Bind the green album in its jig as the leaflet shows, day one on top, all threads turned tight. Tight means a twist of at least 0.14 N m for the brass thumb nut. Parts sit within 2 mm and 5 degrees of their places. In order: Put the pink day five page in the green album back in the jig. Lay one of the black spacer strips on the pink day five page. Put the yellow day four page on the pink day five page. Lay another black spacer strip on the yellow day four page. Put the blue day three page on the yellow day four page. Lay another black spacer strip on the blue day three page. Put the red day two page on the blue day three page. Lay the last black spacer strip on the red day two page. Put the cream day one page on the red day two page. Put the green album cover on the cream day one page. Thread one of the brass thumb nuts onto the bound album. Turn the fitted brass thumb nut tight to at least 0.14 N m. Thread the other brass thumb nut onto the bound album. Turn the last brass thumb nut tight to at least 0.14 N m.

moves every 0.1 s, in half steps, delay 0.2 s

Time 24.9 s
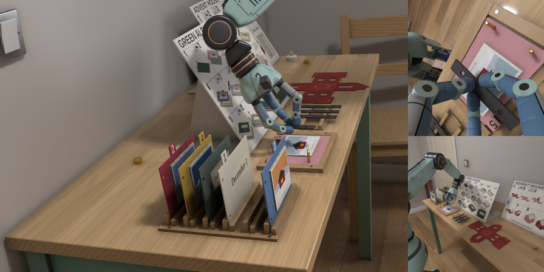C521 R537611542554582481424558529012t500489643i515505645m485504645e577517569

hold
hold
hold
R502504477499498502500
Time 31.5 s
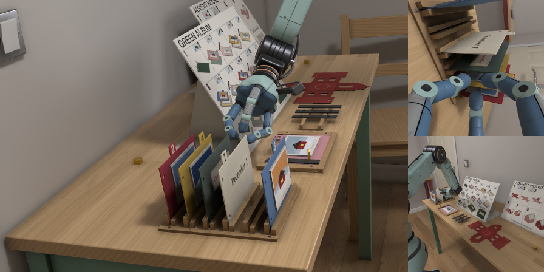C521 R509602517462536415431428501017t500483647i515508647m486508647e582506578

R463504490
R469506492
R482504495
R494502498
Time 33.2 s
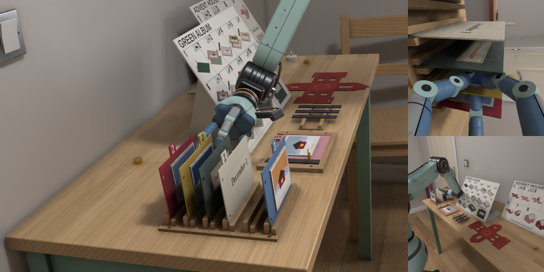C521 R497606507460526412439421504017t500483647i515508647m486508647e575522573

R499502497
R500500500t500506500i495497500m504498500
hold
Rt500506500i495497500m504497500
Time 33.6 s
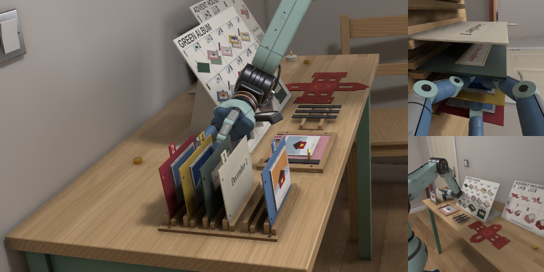C521 R496607505460526412439421504017t500483647i514508647m486508647e575523572

Rt500506500i494497500m505497500
Rt500506499i494497499m500500499
Rt500501499i493497499m500500499
Rt500508495i490495493m513492492
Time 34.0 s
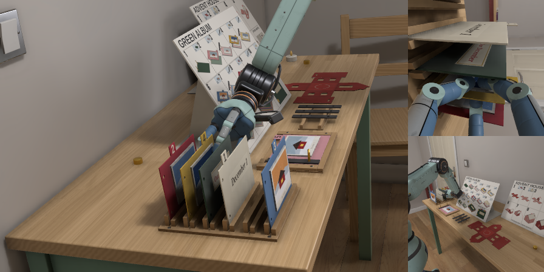C521 R496607505460526412439421504006t500491648i510505648m489507648e575523572

Rt500515491i481490486m523487486
Rt500521486i475486478m529483479
Rt500520487m527484480
R500498500i476487480
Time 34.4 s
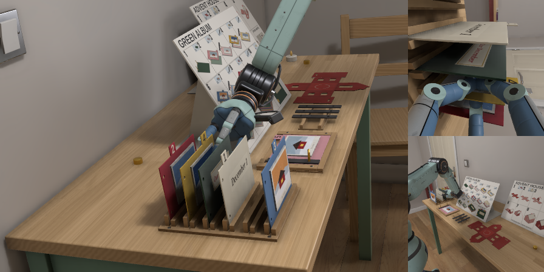C521 R496607505460526412439421504001t500493646i506503646m490506646e575523572

hold
hold
hold
R499488502
R500472504
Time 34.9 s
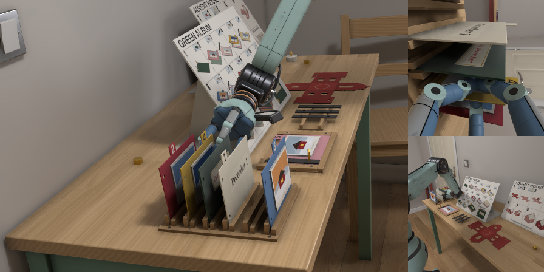C521 R496607505460526412439421504000t500494645i506502646m490506646e575523572

R504458517
R509452531
R518446554
R527446570
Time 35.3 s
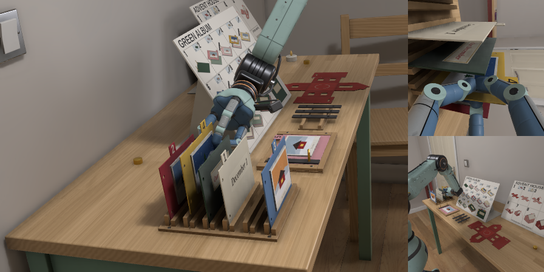C521 R496602507460526412439421504000t500494645i506502646m490506646e576518573

R532454583
R537468587
R539478592
R541486593
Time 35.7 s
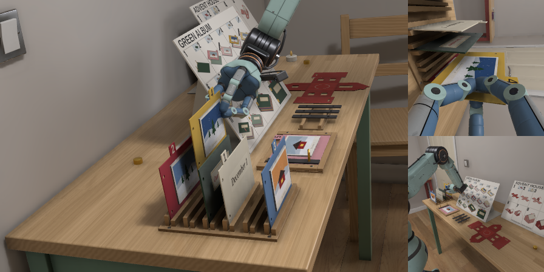C521 R503590524460526412439421505000t500494645i506502646m490506646e582507581

R543492587498500493500
R543496577496500483500
R543504561492502471500
R543512551491504458500
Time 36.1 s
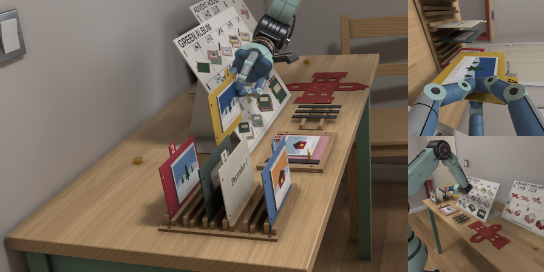C521 R512587543460526412436423506000t500494645i506502646m490506646e587500592

R544516543489506451500
R543516538488506448500
R542516535487506446500
R542516535487506446500
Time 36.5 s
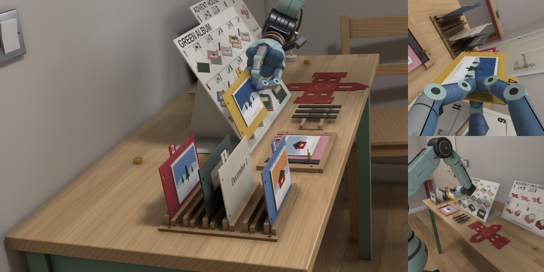C521 R522589554466531411416447514000t500494645i506502646m490506646e590497598

R541516537489506446500
R541516537489506446500
R542516535489508446500
R542516535487508446500
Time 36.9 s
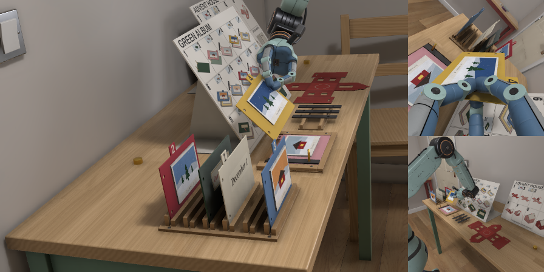C521 R531592562475535410403486522000t500494645i506502646m490506646e592497603

R542516535487506446500
R542518535487506446500
R540520535488506448500
R536520529490506453500
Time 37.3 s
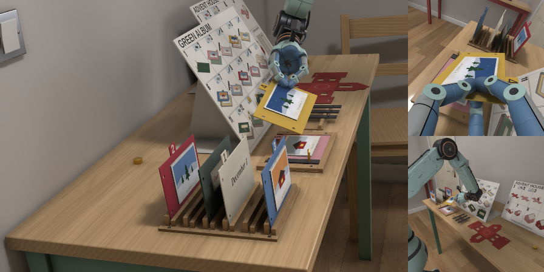C521 R541596569484534407408528527000t500494645i506502646m490506646e592499608

R524524516492504465500
R512528502494502476500
R503530493
R497526486499500497500
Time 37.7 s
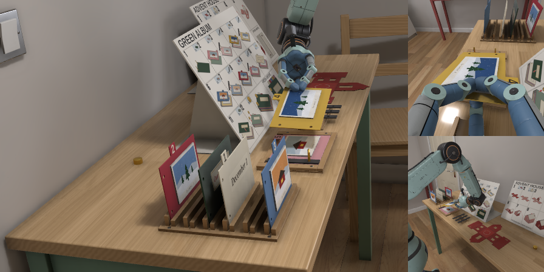C521 R547601574490531406422557527000t500494645i506502646m490506646e591504614

R497514490
R499504497
R500500500
hold
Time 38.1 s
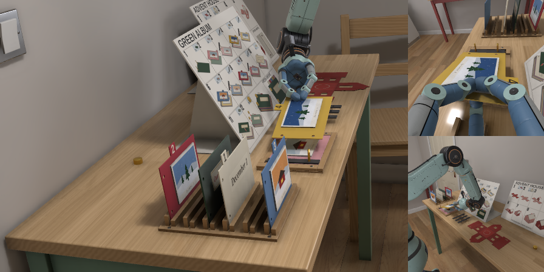C521 R547605572491531405424559526000t500494645i506502646m490506646e588508614

R498500495
R492500476
R485502456497500501500
R482502452
R484502457499500502500
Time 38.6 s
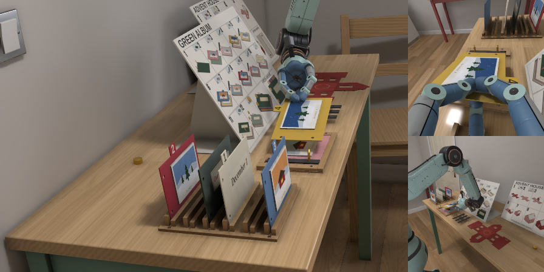C521 R547605570491531405424559526000t500494645i506502646m490506646e588508613

R490500470499502502500
R493500478
R495502485
R497506490
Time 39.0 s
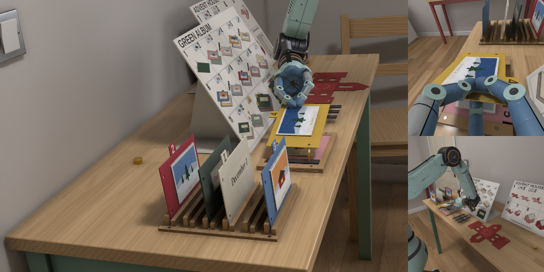C521 R543605561490530405423559526000t500494645i506502646m490506646e586509608

R498506495
R498506495
R499506497
R498508499
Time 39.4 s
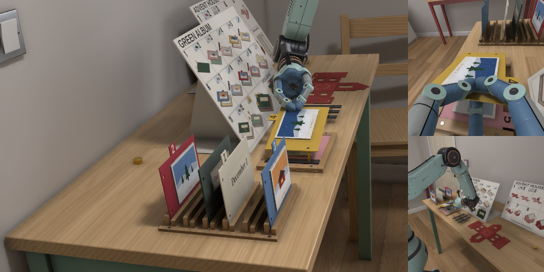C521 R543606559490530405423559526000t500494645i506502646m490506646e585509606

R498508499503500499500
R499508497507500498500
R500508496510500497500
R498508495510500497500
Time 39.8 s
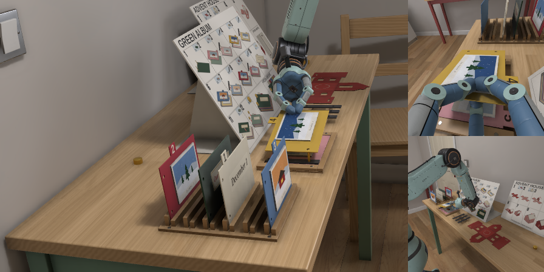C521 R542608558490531405424559527000t500494645i506502646m490506646e584510606

R500506496
R501504498503500499500
hold
hold
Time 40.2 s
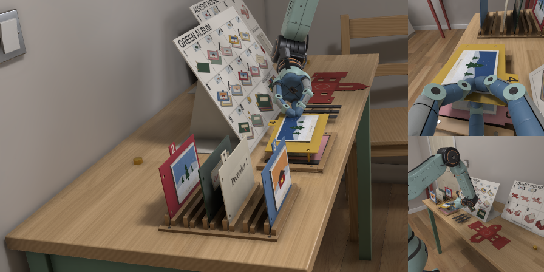C521 R542610557491535407424558530001t500494645i507501646m490506647e584509605

R500494500498500499500
R501488503496500500500
R500484504495500502500
R502482505495500502500
R503482503493500502500
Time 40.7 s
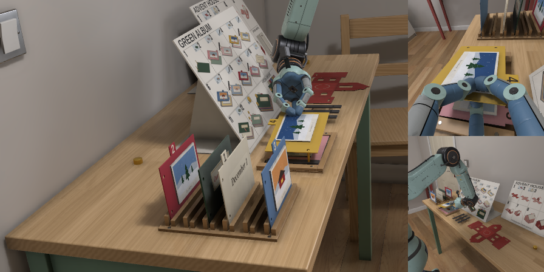C521 R542608558491534406424559529000t500494645i506502646m490506647e585509605

R501486503495500502500
R499492502
R500498500497498501500
R500500500
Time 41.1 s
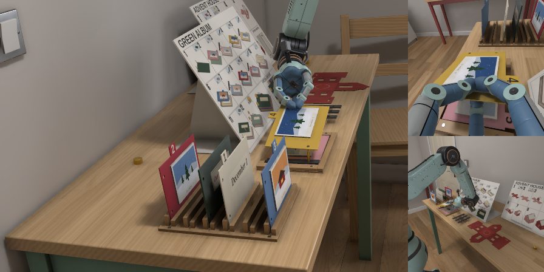C521 R543605558490530405424559527000t500494645i506502646m491507646e585508606

R500500500500500500500
hold
R501500503
R504502512
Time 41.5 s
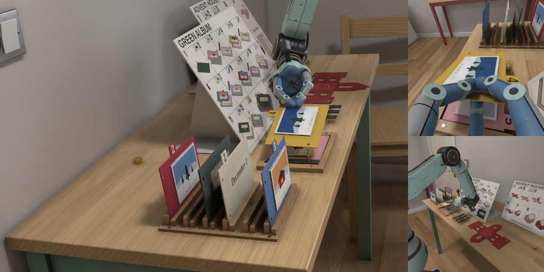C521 R542605558491529405423559526000t500494645i506502646m491507646e585508606

R507502520501500498500
R512502530499500497500
R514502535499500497500
R515502538500502496500
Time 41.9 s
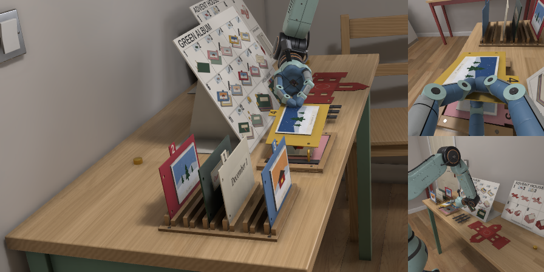C521 R543605561490529405423559526000t500494645i506502646m491507646e586508607

R515502538
R513502533501500496500
R510502525
R506500513
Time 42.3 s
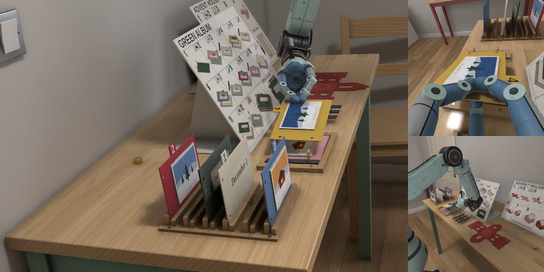C521 R546605568490529405425561526000t500494645i506502646m491507646e587508612

hold
R500500500
hold
R497500497
R490500477
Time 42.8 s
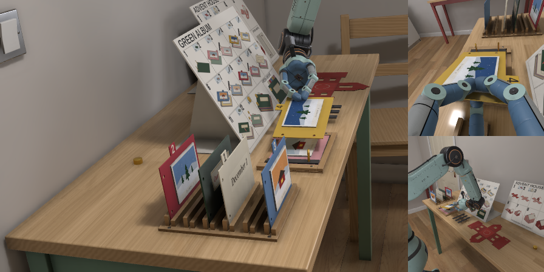C521 R548605572491530405426561527000t500494645i506502646m491507646e588508614

R480502456
R478502451
R482500457
R488500470498500499500
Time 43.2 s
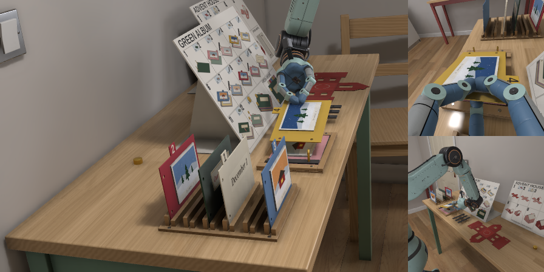C521 R545606566491530405426562526000t500494645i506502646m491507646e587509611

R491500479
R492502486
R497504490
R498506493
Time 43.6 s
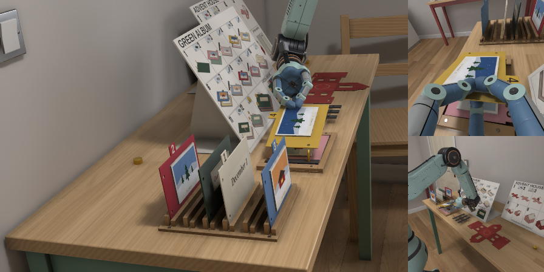C521 R542606560491529405426562526000t500494645i506502646m491507646e585509607

R498506495
R499506497
R500508500
R498510499504500500500
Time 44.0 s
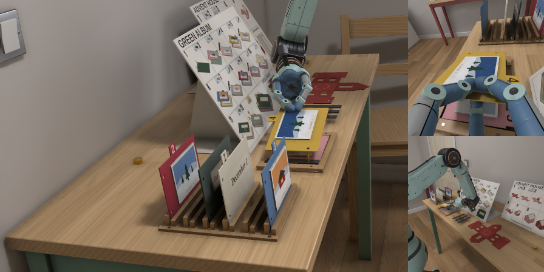C521 R542607558491529405426562526000t500494645i506502646m491507646e584510606

R497508497508500497500
R500508496510500497500
R500508496510500497500
hold
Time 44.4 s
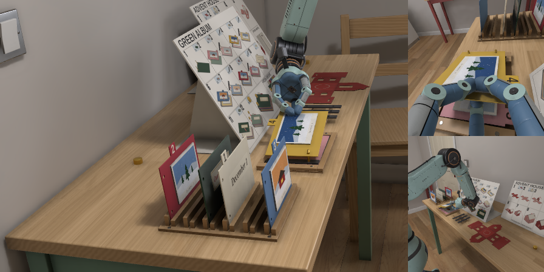C521 R542609558492533406427562528000t500494645i506502646m491507646e584510606

R500502500503500499500
R500500500
hold
Rt500515491i481490486m520487486
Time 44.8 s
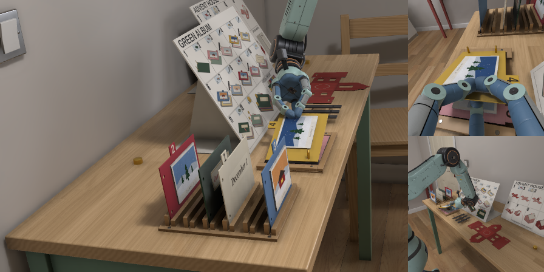C521 R542610558492537407427562530000t500494645i506502646m491507646e584509605

Rt500505497i493497496m507495496
R500502500t500499500i501500500m499500500
Rt500497500i503502500m497501500
R500500500t500495500i504502500m496502500
Rt500490500i509506500m492504499
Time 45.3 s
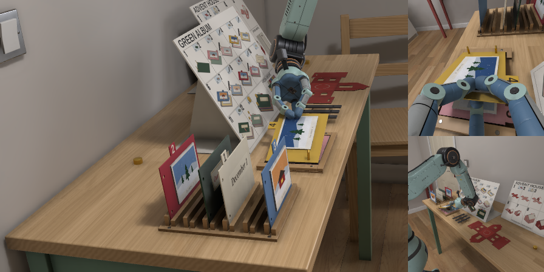C521 R542610558492537407427562531003t500492646i507502646m490507647e584509605

Ri508506500m492504499
Rt500493501i506505501m495502500
Ri503503501
Rm500499500
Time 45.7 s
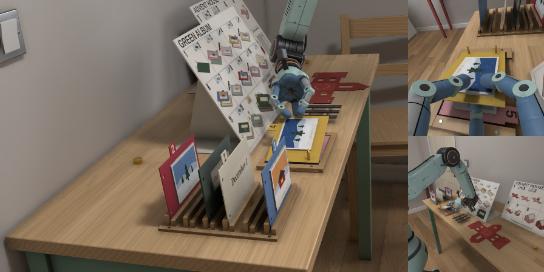C521 R542610558492537407427562530022t500482646i515508646m482511646e584509605

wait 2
R500502500
R500502500504500501500
R500504500508498501500
R501506498516496502500
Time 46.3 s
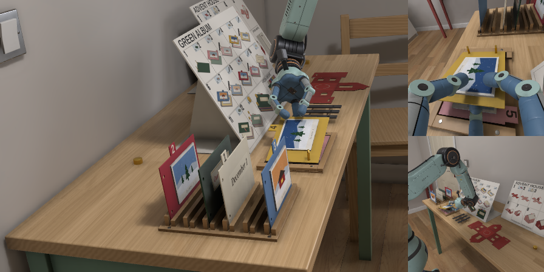C521 R542610558492537407427562531025t500480647i517509647m480511647e584509605

R500508496523496502500
R500508496528496500500
R501510496529496498500
R501510498528498494500
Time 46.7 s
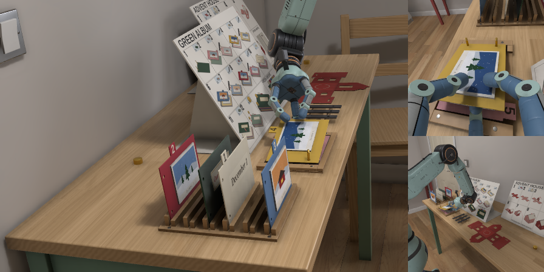C521 R542612557494549413426556537025t500480647i517509647m480511646e586506602

R500510500529500492500
R500510504527500491500
R501506509523500492500
R504502517518500492500
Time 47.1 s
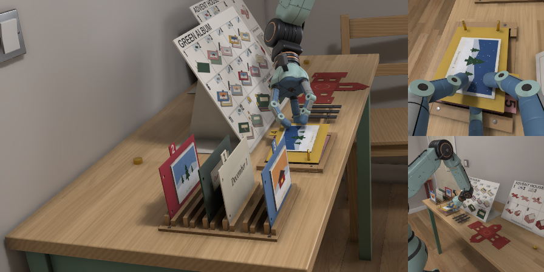C521 R542615557498566425428551547025t500480647i517510647m480511646e588500597

R507500520515500495500
R507498520512500496500
R507498516510500497500m501500500
R503500508505500498500m502499500
